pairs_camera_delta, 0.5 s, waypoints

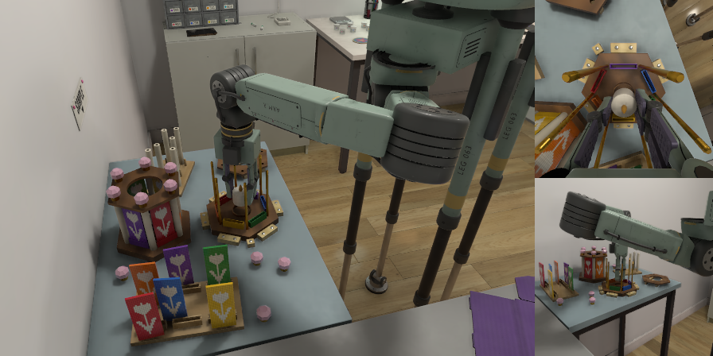R -59 29 884, 1 81 58, 96 15 -22, 36. Base. Camera 617, -1 -81 -59

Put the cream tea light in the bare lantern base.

position x=+0 y=+16 z=+12 rotation rx=+0.0 ry=+0.3 rz=+0.2 grip=-36 | base forward=+0 left=+0 turn_left=+0.0
